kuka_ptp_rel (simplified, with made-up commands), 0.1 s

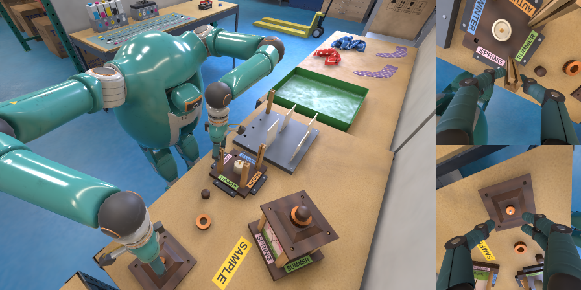R joints 99 93 -95 97 -75 76 37, 447 -442 87, 1 1 -100, -96 27 -1, 45, tips 0 -32 145, 12 31 147, -12 30 146. L joints 109 23 -77 95 -82 86 32, 369 -89 103, 1 1 -100, 46 -89 0, 28, tips 0 23 146, 12 -11 146, -12 -33 146. Torso joints 471. Base. Camera 658 -465 647, -42 54 -73, 78 62 1

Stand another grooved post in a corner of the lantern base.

R: GRIP(45.3)
L: PTP_REL {A1 0.66, A2 0.22, A3 0.55, A4 -0.17, A5 0.75, A6 0.61, A7 0.34}
L: GRIP(46.0)
L: SET_index({index_x 0.0, index_y -4.7, index_z -0.5})
L: SET_middle({middle_x 0.0, middle_y 1.5, middle_z 0.0})
